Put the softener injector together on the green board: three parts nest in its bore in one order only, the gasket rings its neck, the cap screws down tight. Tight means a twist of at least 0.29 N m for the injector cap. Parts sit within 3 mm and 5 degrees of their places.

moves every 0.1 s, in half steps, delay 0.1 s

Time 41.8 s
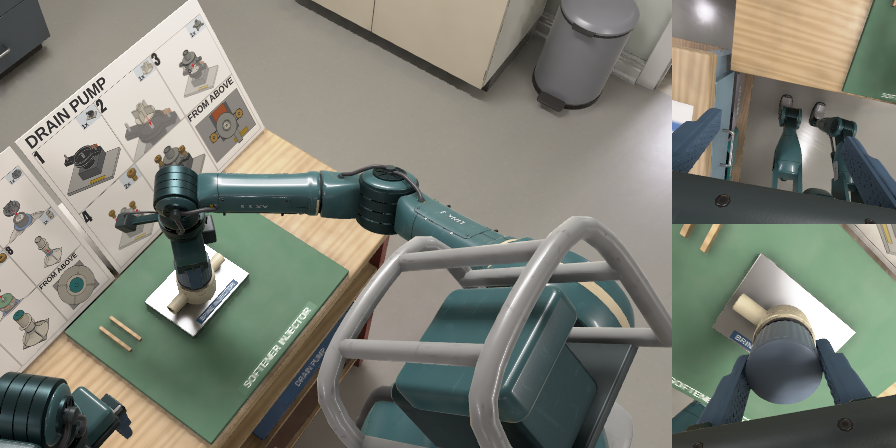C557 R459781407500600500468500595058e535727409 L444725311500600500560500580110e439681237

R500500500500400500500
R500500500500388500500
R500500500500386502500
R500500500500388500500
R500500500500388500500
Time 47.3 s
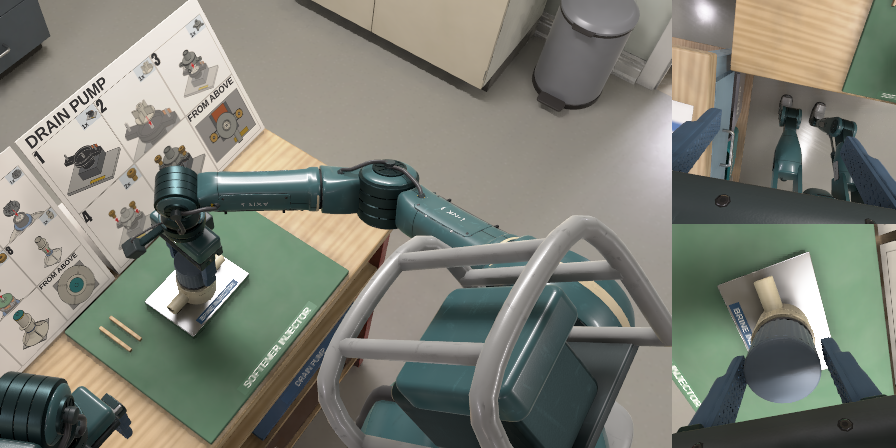C557 R459781407500600500418500557067e535725410 L444725311500600500560500580110e439681237

R500500500500388500500
R500500500500388500500
R500500500500388500500
R500500500500388500500
R500500502500386502500
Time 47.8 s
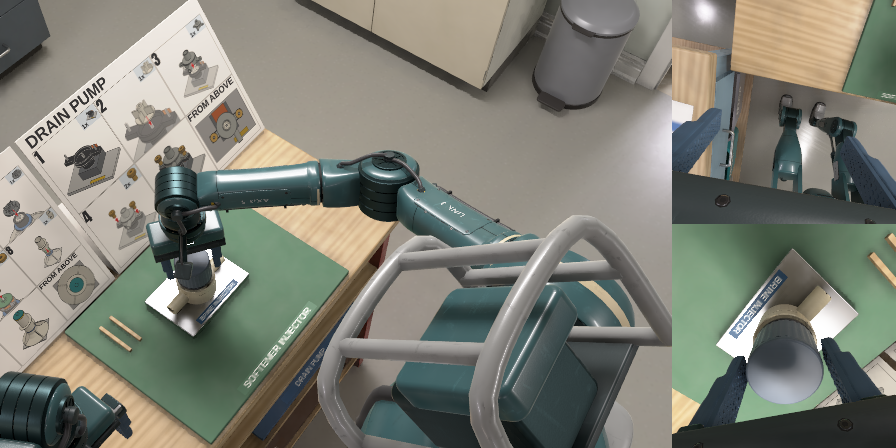C557 R459781407500600500410501457067e535722412 L444725311500600500560500580110e439681237

R500500500500388502500
R500500500500388500500
R500500500500388500500
R498500500500388500500
R500500498500386500500
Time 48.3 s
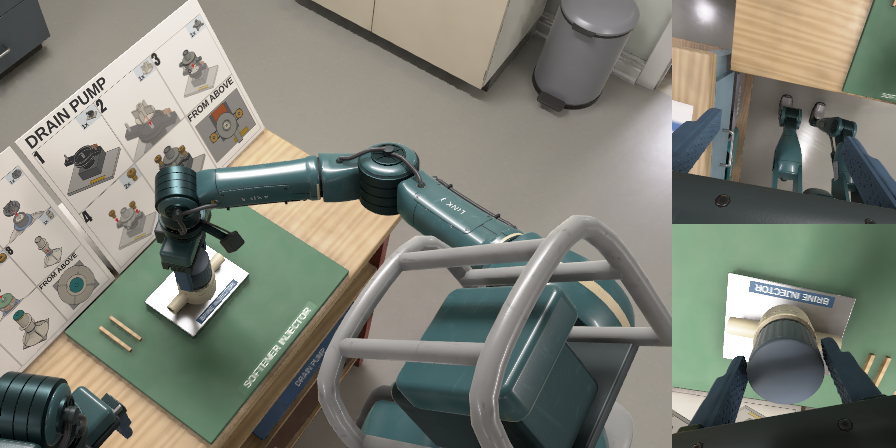C557 R459781407500600500491500400067e535719413 L444725311500600500560500580110e439681237

R500500498500386502500
R500500500500388502500
R500500500500390500500
R500500500502388500500
R498498500500392500500
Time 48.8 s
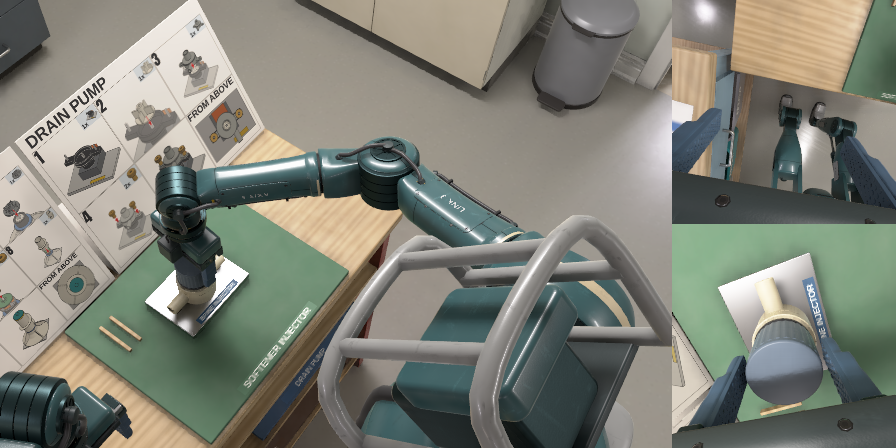C557 R459782407500600500582500442067e534717413 L444725311500600500560500580110e439681237

R500498500500416500500
R500500500500448500486
R500502500500488500500
R500500500500530500500
R500500500500570500500
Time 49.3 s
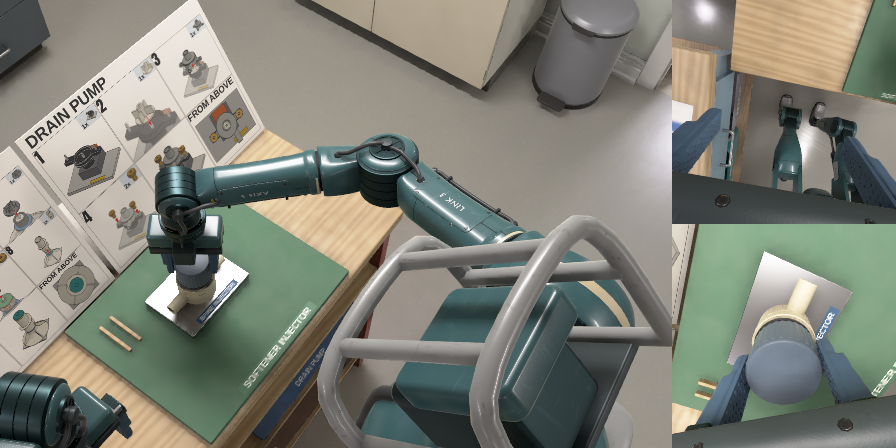C557 R459781407500600500600500500058e534716413 L444725311500600500560500580110e439681237

R500500500500598500500
R500500500500610500494
R500500500500612500500
R500500500500612500500
R500500500498612500500e501516496
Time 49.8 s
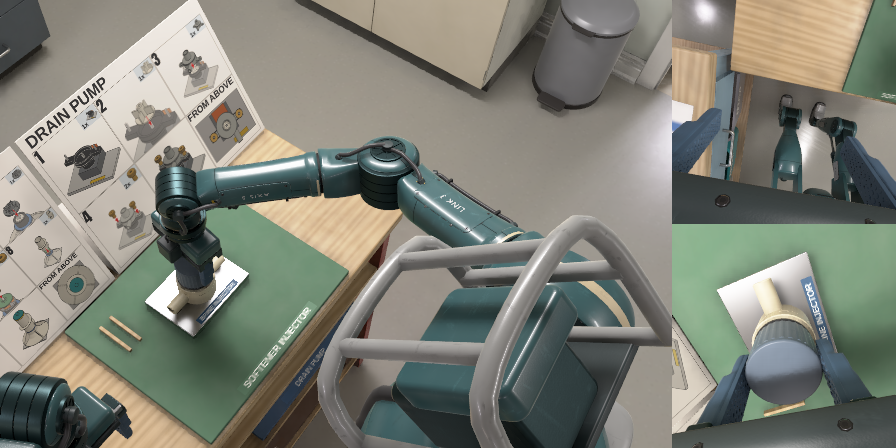C557 R459782407500600501566501425058e534717413 L444725311500600500560500580110e439681237

R500500502498614500500
R500500502498612500500
R500500502498614500500
R500500502498614500500
R500500502498614500500
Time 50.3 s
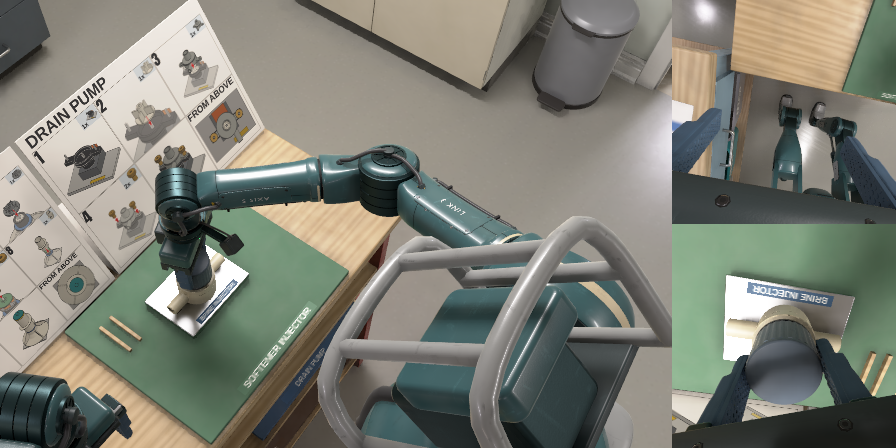C557 R459782407500600501468501405058e535720412 L444725311500600500560500580110e439681237

R500500502498612500500
R500500502498612500500
R500500502500614500500
R500500502500612500500
R500500502500612500500
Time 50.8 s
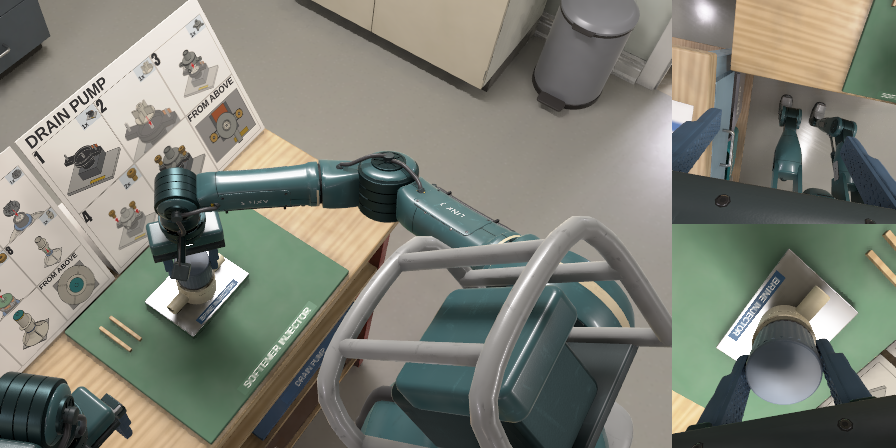C557 R459782407500600501402501480058e535723411 L444725311500600500560500580110e439681237

R501500502500614500500
R501500502500612500500
R501500502500612500500
R501500502500608500500e502518492
R501500502500584500500
